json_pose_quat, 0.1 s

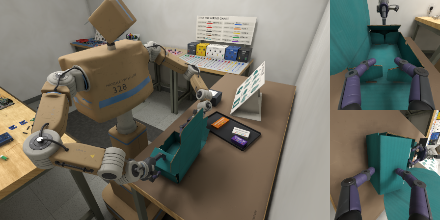R 414 -165 90, -4 75 -66, -3 66 75, 49, tips 0 -32 146, 0 33 147. L 403 67 77, 3 -95 -30, -100 -4 3, 43, tips 0 30 146, 0 -29 147. Base. Camera 751 -546 719, -52 66 -55, 80 59 -5
{"right": {"position": [0.414, -0.165, 0.090], "rotation": [0.011, 0.019, -0.910, -0.413], "gripper": 0.049, "thumb": [0.000, -0.032, 0.146], "index": [0.000, 0.033, 0.147]}, "left": {"position": [0.403, 0.067, 0.077], "rotation": [0.418, 0.588, -0.552, 0.419], "gripper": 0.043, "thumb": [0.000, 0.030, 0.146], "index": [0.000, -0.029, 0.147]}, "base": [0.000, 0.000, 0.000]}

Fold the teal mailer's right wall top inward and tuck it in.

{"right": {"position": [0.414, -0.148, 0.085], "rotation": [0.008, 0.020, -0.944, -0.330]}, "left": {"position": [0.403, 0.069, 0.069], "rotation": [0.420, 0.595, -0.548, 0.411], "gripper": 0.052, "index": [0.000, -0.040, 0.148]}}
